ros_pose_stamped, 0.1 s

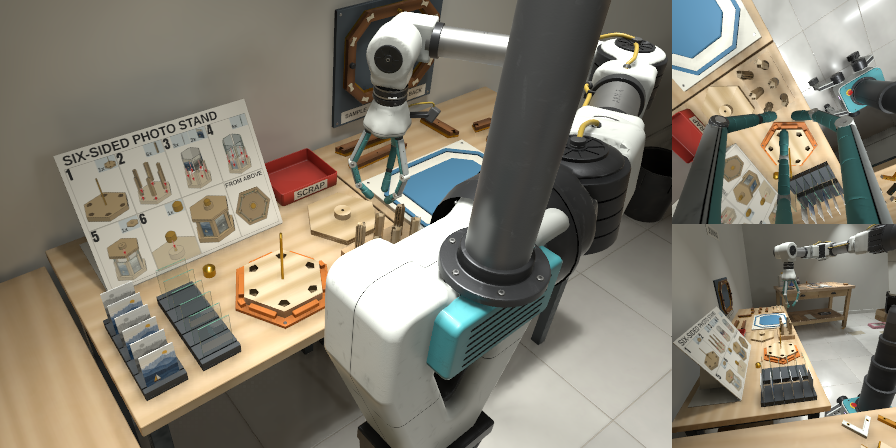R 448 -346 228, 0 0 -100, -46 89 0, 26, tips 0 -19 199, 17 10 200, -17 10 200. Camera -220 324 937, 59 -49 -64, -62 -78 3
pose: {position: {x: 0.4483, y: -0.3462, z: 0.2277}, orientation: {x: 0.235, y: -0.972, z: 0.000, w: 0.001}}
gripper: {position: 0.0261}
thumb: {thumb_x: 0.0000, thumb_y: -0.0192, thumb_z: 0.1993}
index: {index_x: 0.0170, index_y: 0.0097, index_z: 0.1998}
middle: {middle_x: -0.0170, middle_y: 0.0097, middle_z: 0.1998}

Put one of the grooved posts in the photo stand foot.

pose: {position: {x: 0.4479, y: -0.3461, z: 0.1793}, orientation: {x: 0.235, y: -0.972, z: 0.000, w: 0.002}}
gripper: {position: 0.0262}
thumb: {thumb_x: 0.0000, thumb_y: -0.0198, thumb_z: 0.1998}
index: {index_x: 0.0169, index_y: 0.0097, index_z: 0.1994}
middle: {middle_x: -0.0169, middle_y: 0.0097, middle_z: 0.1994}
